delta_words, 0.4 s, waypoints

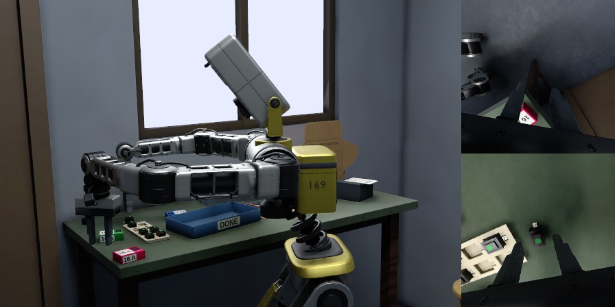R -381 501 1910, 0 100 0, -36 0 93, 44. L -360 455 1410, 0 100 0, -97 0 23, 36. Base. Camera 557, 0 16 99, 100 3 0

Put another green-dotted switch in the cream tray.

R right 1 down 33 near 1 tipaway 0 L right 0 B500500500
